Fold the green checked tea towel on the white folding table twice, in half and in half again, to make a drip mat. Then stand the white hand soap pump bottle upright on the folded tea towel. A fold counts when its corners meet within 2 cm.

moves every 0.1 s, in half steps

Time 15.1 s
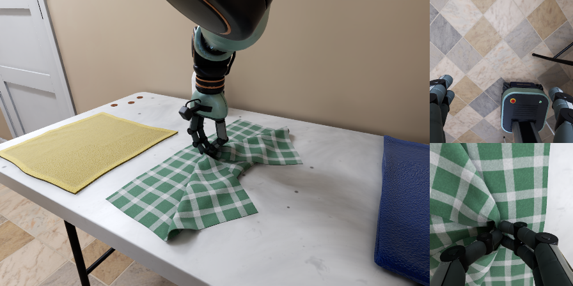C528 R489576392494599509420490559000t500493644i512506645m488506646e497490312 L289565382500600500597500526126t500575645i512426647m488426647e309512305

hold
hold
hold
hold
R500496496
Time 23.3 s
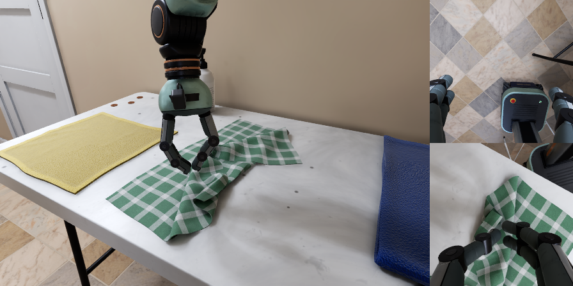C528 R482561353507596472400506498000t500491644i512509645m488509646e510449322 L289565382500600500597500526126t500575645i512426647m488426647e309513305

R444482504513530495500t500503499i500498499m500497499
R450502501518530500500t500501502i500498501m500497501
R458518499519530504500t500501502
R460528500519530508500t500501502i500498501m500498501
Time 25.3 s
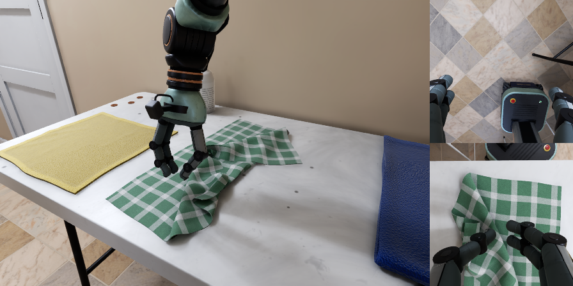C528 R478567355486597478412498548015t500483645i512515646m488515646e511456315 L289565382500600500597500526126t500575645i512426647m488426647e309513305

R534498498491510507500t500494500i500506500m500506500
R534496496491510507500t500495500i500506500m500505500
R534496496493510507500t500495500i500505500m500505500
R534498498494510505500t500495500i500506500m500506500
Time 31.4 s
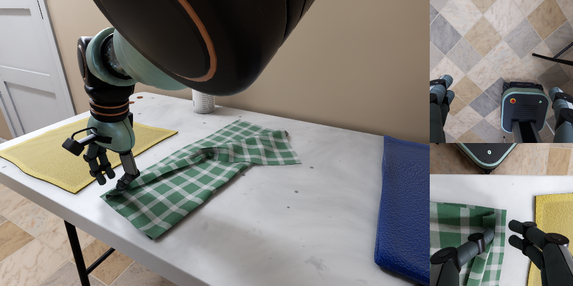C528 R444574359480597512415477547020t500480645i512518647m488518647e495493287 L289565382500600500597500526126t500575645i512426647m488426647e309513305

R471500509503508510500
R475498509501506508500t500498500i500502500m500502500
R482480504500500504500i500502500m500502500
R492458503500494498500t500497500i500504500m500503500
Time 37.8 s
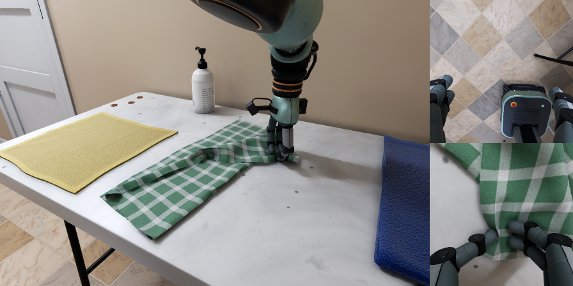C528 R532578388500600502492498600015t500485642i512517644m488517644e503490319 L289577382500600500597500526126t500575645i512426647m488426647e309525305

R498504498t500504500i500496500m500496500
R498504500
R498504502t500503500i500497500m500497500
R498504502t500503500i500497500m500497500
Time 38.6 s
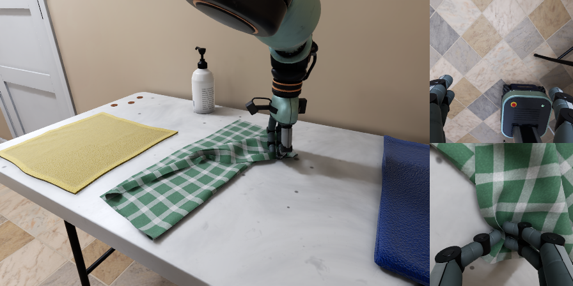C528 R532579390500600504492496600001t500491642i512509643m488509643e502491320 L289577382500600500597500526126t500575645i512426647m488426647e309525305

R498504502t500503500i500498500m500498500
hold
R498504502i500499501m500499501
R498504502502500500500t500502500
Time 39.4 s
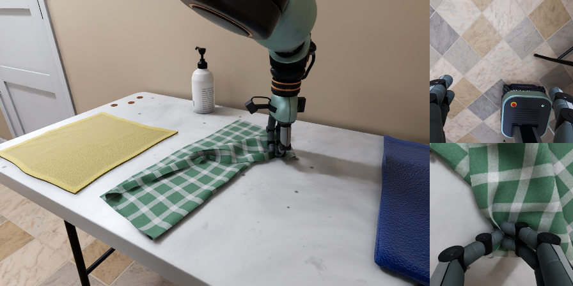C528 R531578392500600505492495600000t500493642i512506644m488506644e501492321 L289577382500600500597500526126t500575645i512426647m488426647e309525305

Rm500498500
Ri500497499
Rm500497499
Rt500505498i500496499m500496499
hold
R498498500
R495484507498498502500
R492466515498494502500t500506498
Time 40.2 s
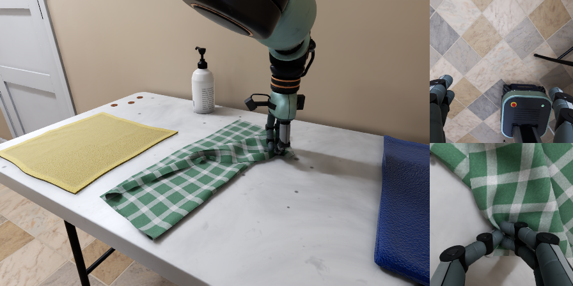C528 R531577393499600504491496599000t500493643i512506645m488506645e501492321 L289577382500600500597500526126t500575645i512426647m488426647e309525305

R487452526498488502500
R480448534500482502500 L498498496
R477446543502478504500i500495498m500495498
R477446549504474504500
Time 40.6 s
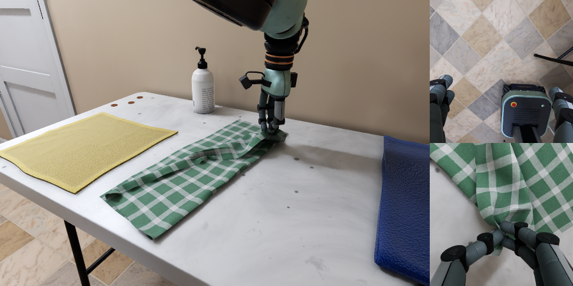C528 R527566402496600504477495597000t500494643i512506645m488506645e501490326 L289577382500600500597500526126t500575645i512426647m488426647e309525305

R477448549504472502500
R473458551506470501500
R472474555508468503500
R472498555510466501500
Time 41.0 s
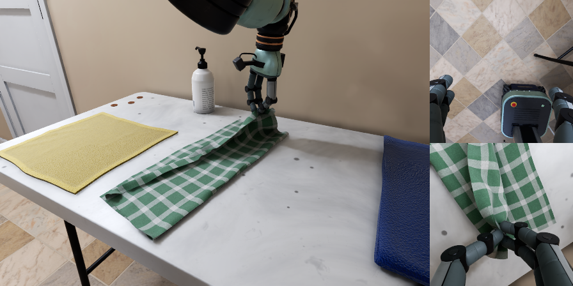C528 R521559414493599508455490589000t500494643i512506645m488506645e495491335 L289577382500600500597500526126t500575645i512426647m488426647e309525305

R474524553510468497500
R475542549511468495500
R475546547513470493500
R477542543511476491500
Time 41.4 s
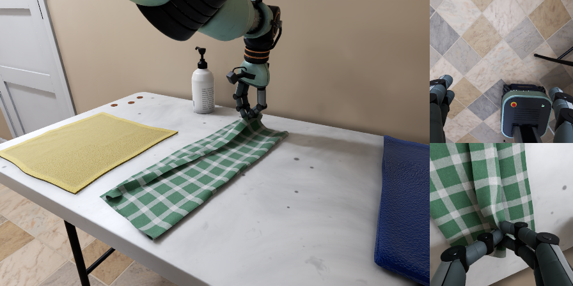C528 R516568426494599515435485575000t500494643i512506645m488506645e485494346 L289577382500600500597500526126t500575645i512426647m488426647e309525305

R480536536511484491500
R483530528511490493500
R486526522509496493500
R490518515507498493500
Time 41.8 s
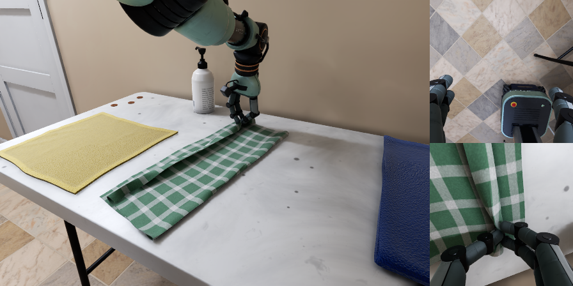C528 R513575432498598521430484569000t500494643i512506645m488506645e478493353 L289577382500600500597500526126t500575645i512426647m488426647e309525305

R493506507
hold
hold
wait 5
R498496498502500500500
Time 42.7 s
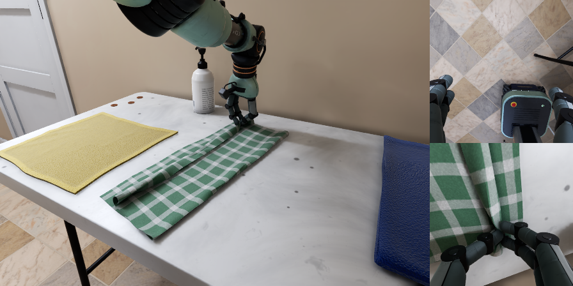C528 R513576433499598522429484569000t500494643i512506645m488506645e477494354 L289577382500600500597500526126t500575645i512426647m488426647e309525305

R496496498504500500500t500503499i500498499m500498499
R494496499504500498500t500496501i500503501m500503501
R494494501t500492502i500507502m500507502
R494494501502500500500t500489502i500510502m500510502
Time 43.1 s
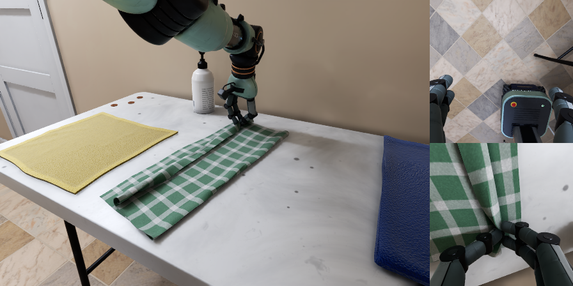C528 R512576434500597524429483568001t500491644i512508646m488509646e477496351 L289577382500600500597500526126t500575645i512426647m488426647e309525305

R492490501t500493501i500507501m500506501
R494480501504500500500t500493500i500507500m500507500
R494468501t500497500i500504500m500504500
R493466495504502502500t500495500i500505500m500506500
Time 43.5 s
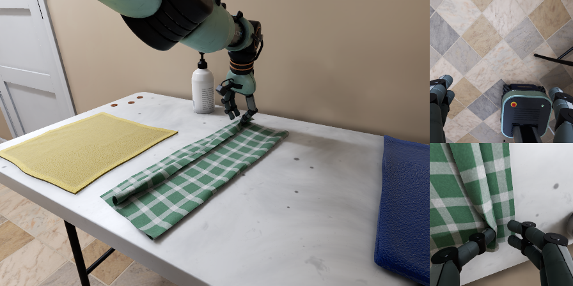C528 R511572435500597526429482568018t500482645i512517647m488517647e480498348 L289577382500600500597500526126t500575645i512426647m488426647e309525305

R491470487502502504500t500497500m500503500
R485480469499502506500i500502500
R475488452495502509500t500501500i500499500m500499500
R468494431493502513500t500501500i500499500m500499500
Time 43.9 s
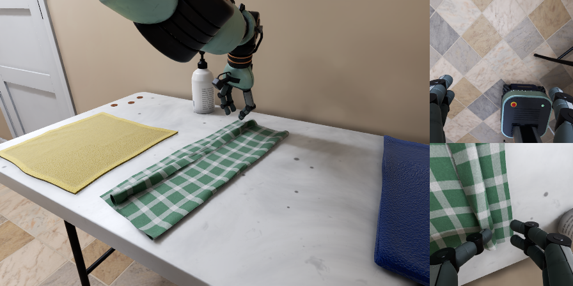C528 R508568429497597525431480570024t500479645i512520647m488520647e486500339 L289577382500600500597500526126t500575645i512426647m488426647e309525305

R460496414494504515500t500502500i500498500m500498500
R455496404492506515500t500503499i500497499m500497499
R453496401489506513500t500502500i500498500m500498500
R455496404487504511500t500502499i500498499m500498499
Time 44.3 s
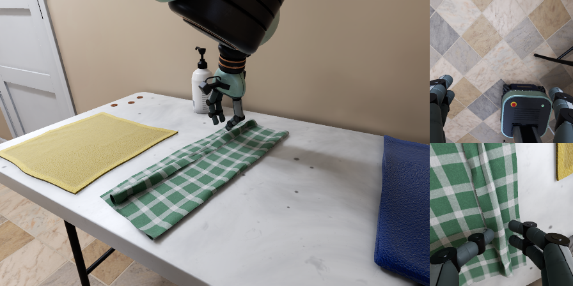C528 R498568410489597519436478573018t500482645i512517646m488517646e501493321 L289577382500600500597500526126t500575645i512426647m488426647e309525305

R456500410485504510500t500501500i500499500m500499500
R466510431487504505500t500502500i500498500m500498500
R477522452492502505500t500505499i500496499m500496499
R486530483500502504500t500500501i500500501m500500501
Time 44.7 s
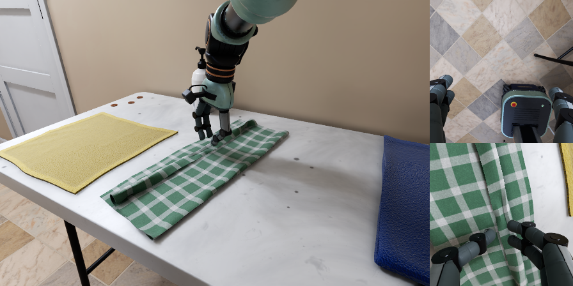C528 R491571394484598511439481577014t500484644i512515646m488515646e508482315 L289577382500600500597500526126t500575645i512426647m488426647e309525305

R489530505506502501500t500502500i500498500m500498500
R484520524510502503500t500498501i500502501m500502501
R482504534510502503500i500501500m500501500
R482498536508500503500
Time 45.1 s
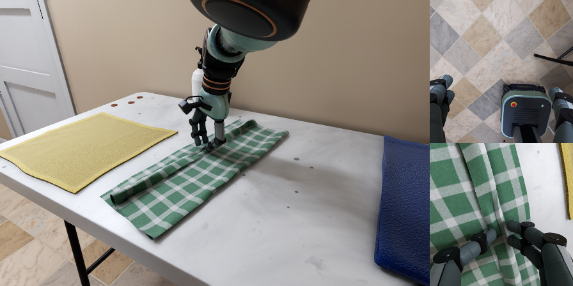C528 R488576399483597517440476576014t500484645i512515647m488515647e503492314 L289577382500600500597500526126t500575645i512426647m488426647e309525305

R482496538508500503500
R486496540506500501500
R492496541506500499500
R495498543
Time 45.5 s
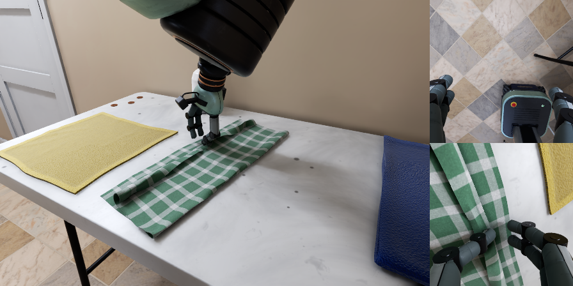C528 R485575408481596522440471575015t500483645i512516646m488516646e497500318 L289577382500600500597500526126t500575645i512426647m488426647e309525305

R496498541504500502500
R502496540
R512496539502502498500
R520496536500502496500
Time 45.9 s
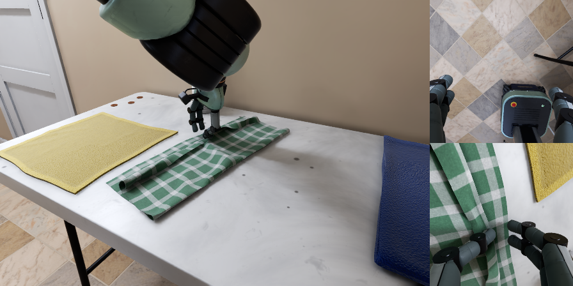C528 R486575418481595523441470575015t500483645i512516646m488516646e490505326 L289577382500600500597500526126t500575645i512426647m488426647e309525305

R524498534500502496500
R526498533502502496500
R526496531502502496500
R528496531504502496500
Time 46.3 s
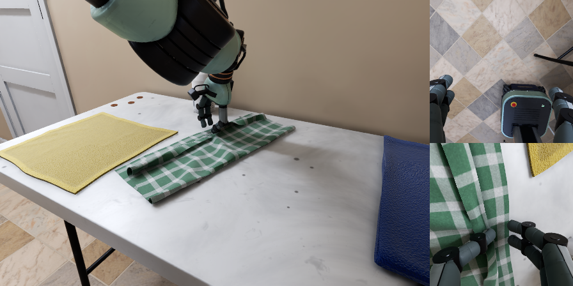C528 R492576425483596523441471576015t500483645i512516646m488516646e485505335 L289577382500600500597500526126t500575645i512426647m488426647e309525305

R526498531506502495500
R523498530506502495500
R523496530505502493500
R521496528505502493500
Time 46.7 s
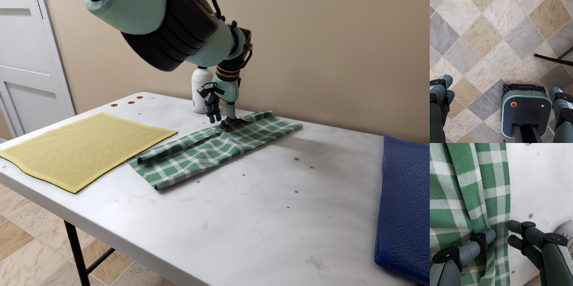C528 R498576433487595527441471575015t500483645i512516646m488516646e480502343 L289577382500600500597500526126t500575645i512426647m488426647e309525305

R519496526507502493500
R521496524509502493500
R521496524511504491500
R519498526511504491500
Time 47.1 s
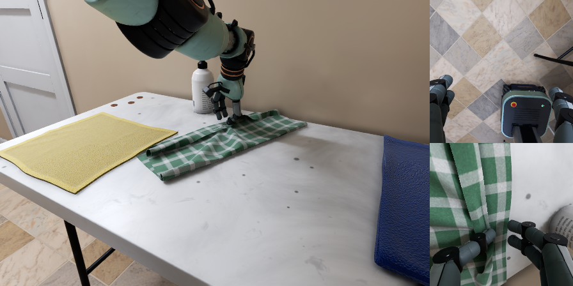C528 R502576439492594533441469575015t500483645i512516646m488516646e477500348 L289577382500600500597500526126t500575645i512426647m488426647e309525305

R519498524511504491500
R519496526513504491500
R521496524515504488500t500499500
R518492520513504489500
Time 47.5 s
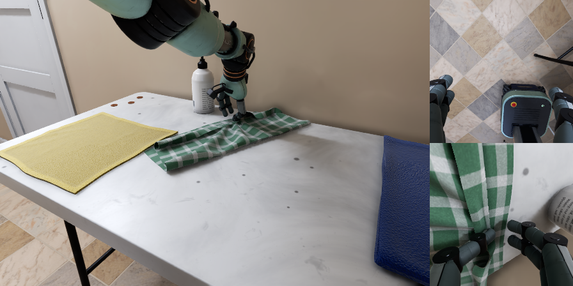C528 R507576445500591542441466573016t500483645i512516646m488516646e475498352 L289577382500600500597500526126t500575645i512426647m488426647e309525305

R514482519509504493500t500497500i500503500m500503500
R507462513500500500500
R501444506493498507500t500497500i500503500m500503500
R498442500491498509500i500502500m500502500
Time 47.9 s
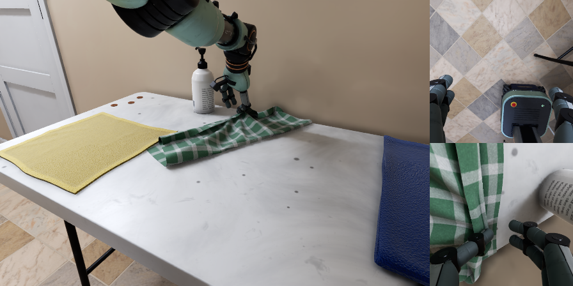C528 R509569449501591542441466573021t500480645i512519646m488519647e475493355 L289577382500600500597500526126t500575645i512426647m488426647e309525305

R498452498493496507500
R496472496
hold
R498496496
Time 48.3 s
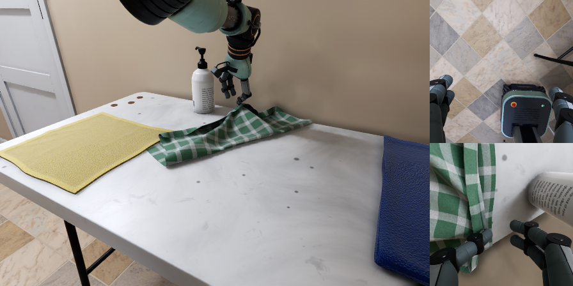C528 R509563449497592539441467573023t500479645i512520647m488520647e476490357 L289577382500600500597500526126t500575645i512426647m488426647e309525305

hold
hold
hold
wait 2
R489510489498500502500
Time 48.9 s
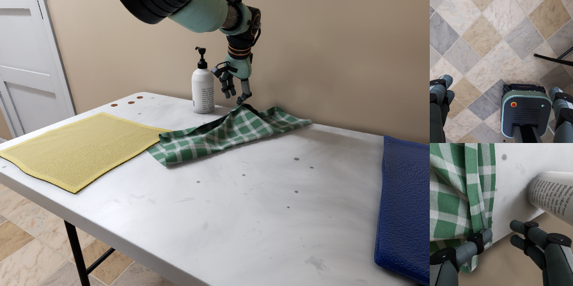C528 R509563449497592539441467573023t500479645i512520647m488520647e475490357 L289577382500600500597500526126t500575645i512426647m488426647e309525305

R480522482496500502500
R476528481494498505500
R476528481494498505500
R478526480494498505500
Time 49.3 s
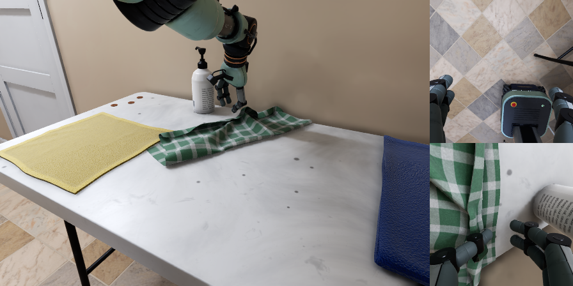C528 R505569446494593536441468574023t500479645i512520647m488520647e474493356 L289577382500600500597500526126t500575645i512426647m488426647e309525305

R480524480494498503500
R482516484494498503500
R482516484494498503500
R489506489
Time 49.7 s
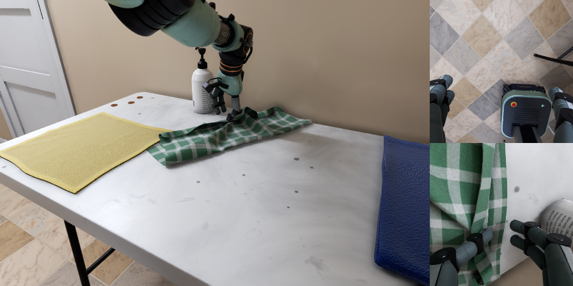C528 R501575443491594532441470575023t500479645i512520647m488520647e473494356 L289577382500600500597500526126t500575645i512426647m488426647e309525305

R495500492
hold
hold
hold
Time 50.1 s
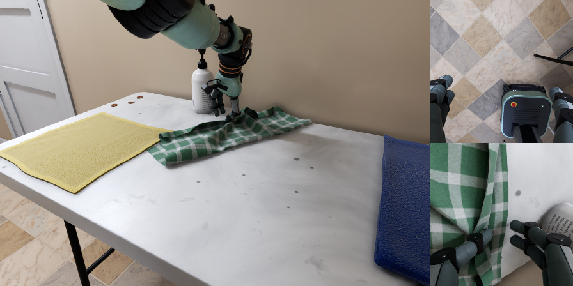C528 R501575442491595531441470575023t500479645i512520647m488520647e473495356 L289577382500600500597500526126t500575645i512426647m488426647e309525305

R492496485498500502500
R485496475494498505500
R483496470495498507500
R481496470495498507500
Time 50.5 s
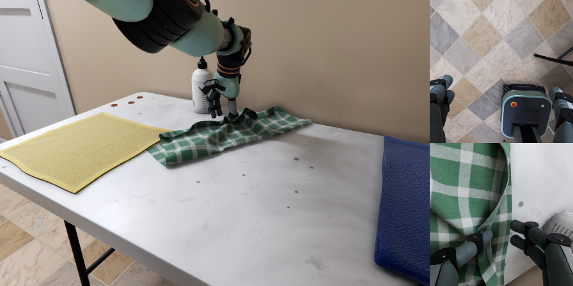C528 R498575438487595528441470575023t500479645i512520647m488520647e476499351 L289577382500600500597500526126t500575645i512426647m488426647e309525305

R483496470492498505500
R483496472492498505500
R481496472494496505500
R483498472494496503500
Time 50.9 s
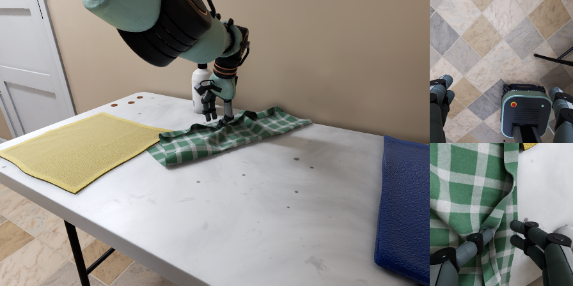C528 R494575432484596523440472575023t500479645i512520647m488520647e479502345 L289577382500600500597500526126t500575645i512426647m488426647e309525305

R483496472494498503500
R483496472496498502500
R485496473496498502500
R487496477
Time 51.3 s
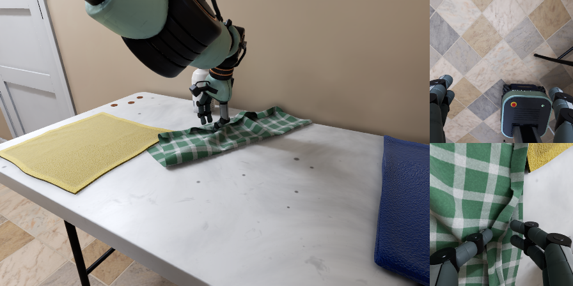C528 R491575427482597519440474575023t500479645i512520647m488520647e482504340 L289577382500600500597500526126t500575645i512426647m488426647e309525305

R490498485498500502500
R495498492
hold
hold
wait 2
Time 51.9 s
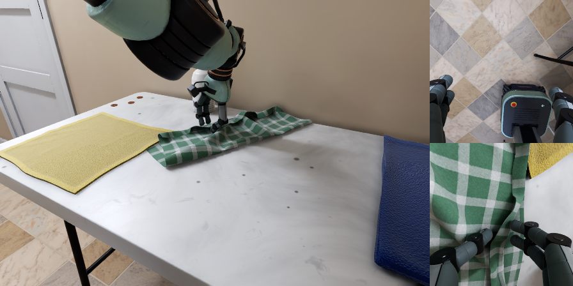C528 R490575425481596519440474576023t500479645i512520647m488520647e482505338 L289577382500600500597500526126t500575645i512426647m488426647e309525305

R503478494502502498500t500502500i500498500m500498500
R505460487503504494500t500505499i500496499m500496499
R495456474499504494500t500502500i500499500m500499500
R480466460493502495500t500505499i500496499m500496499
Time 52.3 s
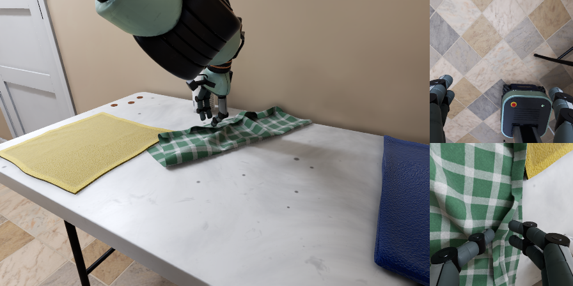C528 R490569423485597520441475577018t500482645i512517646m488517646e488503333 L289577382500600500597500526126t500575645i512426647m488426647e309525305

R460482448489504493500t500501500i500500501m500500501
R447498439485506492500t500504499i500497499m500497499
R443504436483506492500t500500501i500501500m500500501
R447506441485506492500t500503499i500497499m500497499
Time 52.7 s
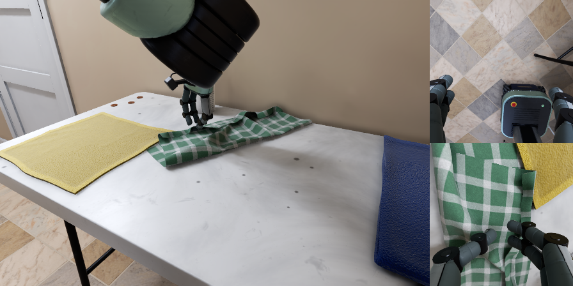C528 R480568411491599510443487581013t500485645i512516646m488516646e491504325 L289577382500600500597500526126t500575645i512426647m488426647e309525305

R459512454489504493500t500499500i500500501m500500501
R472520469494504497500t500504499i500497500m500497499
R484526482496504496500t500499500i500501500m500501500
R493530491500502498500t500503499i500498499m500497499
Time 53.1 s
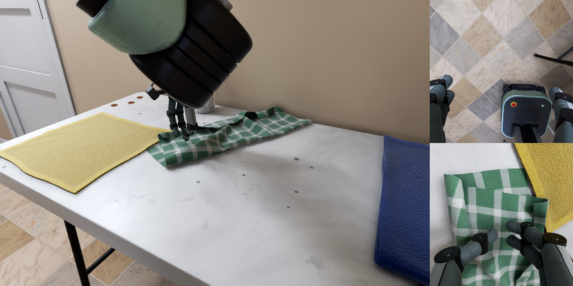C528 R474572403496600504445494583010t500487644i512514646m488514646e488509322 L289577382500600500597500526126t500575645i512426647m488426647e309525305

R498530496502502498500t500497501i500501500m500501500
R499526494502502498500t500502500i500498500m500498500
R502514484502498498500t500505499i500495499m500496499
R505504469502494500500t500509497i500493498m500493498
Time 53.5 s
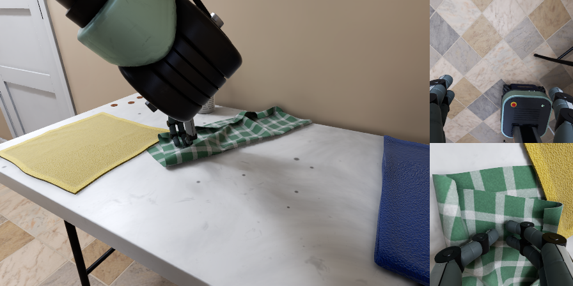C528 R474578402498600506445494583007t500489644i512513646m488513646e487511320 L289577382500600500597500526126t500575645i512426647m488426647e309525305

R508500463500492500500t500505498
R510498461500490500500t500501500i500497499m500497499
R508498463500490500500t500498502i500500501m500500501
R506498463500490500500t500497502i500501501m500502501
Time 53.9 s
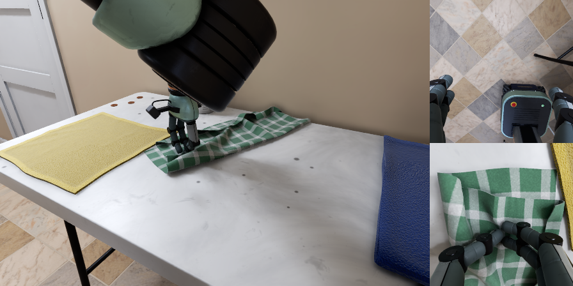C528 R476578394497600506440494579000t500493642i512509644m488508644e494506314 L289577382500600500597500526126t500575645i512426647m488426647e309525305

R506498461498490500500t500497502i500502501m500502501
R508500459498492500500i500501501
R506500461498492500500t500497502m500501501
R504500461498490498500t500496502i500501501m500501501
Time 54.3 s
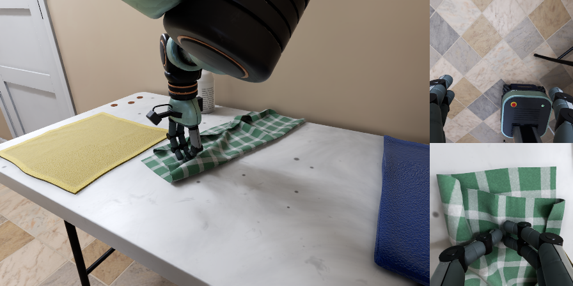C528 R477578386497600505434495575001t500492643i512510646m488510645e501498310 L289577382500600500597500526126t500575645i512426647m488426647e309525305

R504500459498490498500
R502500460496492498500
R500500460496492498500
R500500460496492496500
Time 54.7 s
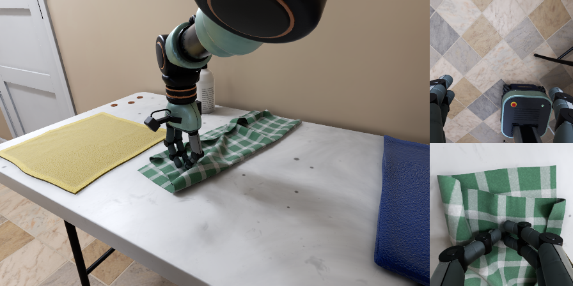C528 R477578378498600502429497570002t500491644i512511646m488510646e506489308 L289577382500600500597500526126t500575645i512426647m488426647e309525305

R497500458494492497500
R496500460494492499500
R496500460494492499500
R496500460494490497500
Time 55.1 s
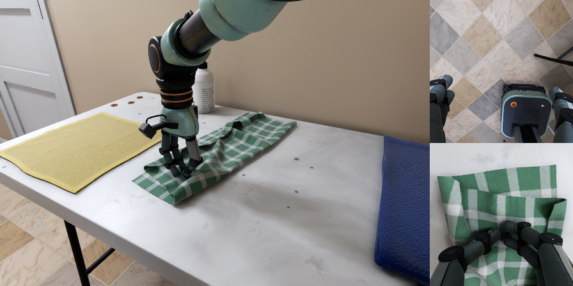C528 R477578370500600498425501566003t500490645i512510646m488510646e509482309 L289577382500600500597500526126t500575645i512426647m488426647e309525305

R495500458494490497500
R496500460494492497500
R496500462494494497500
R496500466494494497500
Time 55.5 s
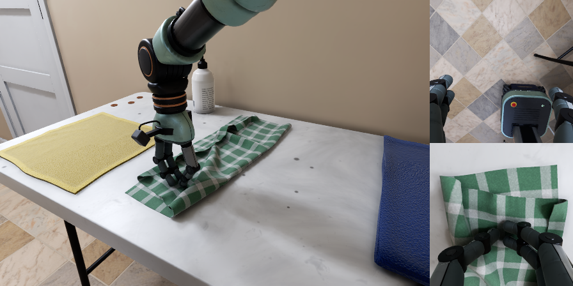C528 R475578362503600494421506561003t500489645i512510646m488509645e511476310 L289577382500600500597500526126t500575645i512426647m488426647e309525305

R500500478496496498500
hold
hold
hold
hold
